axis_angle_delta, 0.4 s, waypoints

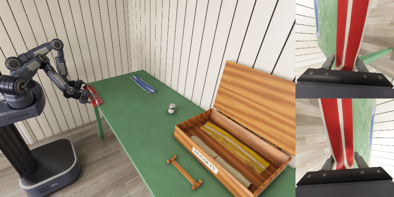R 534 -94 12, 82 0 -57, 57 0 82, 62. L 533 152 12, 82 0 -57, -57 -1 -82, 62. Base. Camera 315 -1353 794, 44 71 -55, 85 -52 -1

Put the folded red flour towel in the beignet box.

right position: -0.2 0.0 0.1
left position: -0.2 0.0 0.2; gripper: 6.2
base: 0.0 0.0 0.0
